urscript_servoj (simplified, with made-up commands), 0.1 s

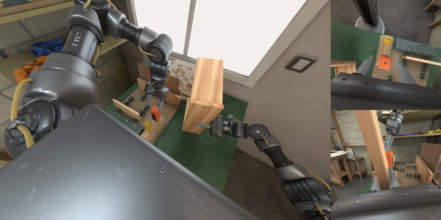R joints 45 19 -61 77 -54 40 14, 443 54 235, -34 94 -2, 92 34 18, 15. L joints 109 40 -122 122 -70 22 -12, 373 290 282, -34 0 -94, -2 100 0, 66. Torso joints 877. Base. Head 34 55. Camera 111 40 761, 47 32 -82, 56 -83 0
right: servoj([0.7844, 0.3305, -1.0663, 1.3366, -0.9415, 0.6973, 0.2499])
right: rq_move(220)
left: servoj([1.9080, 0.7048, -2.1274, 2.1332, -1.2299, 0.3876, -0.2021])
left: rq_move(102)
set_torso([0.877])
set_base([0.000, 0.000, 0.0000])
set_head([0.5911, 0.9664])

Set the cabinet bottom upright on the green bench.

right: servoj([0.8248, 0.3282, -1.1356, 1.3106, -0.9199, 0.7381, 0.0834])
right: rq_move(255)
left: servoj([1.9078, 0.7053, -2.1270, 2.1360, -1.2293, 0.3858, -0.1996])
set_base([0.000, 0.000, 0.0001])
